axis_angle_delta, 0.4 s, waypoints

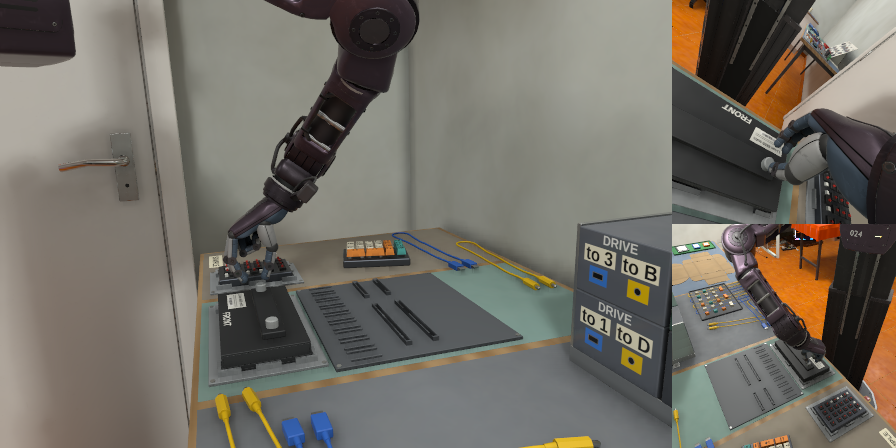R 327 -63 61, 0 0 -100, -70 71 0, 19, tips 12 23 104, 21 54 105, 5 55 106, -9 35 48, -18 34 43. Base. Camera -119 -626 290, 73 64 -22, 65 -76 -5

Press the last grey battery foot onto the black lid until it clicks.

position: -0.7 0.8 -0.7; gripper: 1.9; thumb: 0.1 0.1 0.0; index: -0.1 0.1 0.0; middle: 0.0 0.1 0.0; ring: 0.0 0.0 0.6; little: 0.1 -0.1 0.4
base: 0.0 0.0 0.0
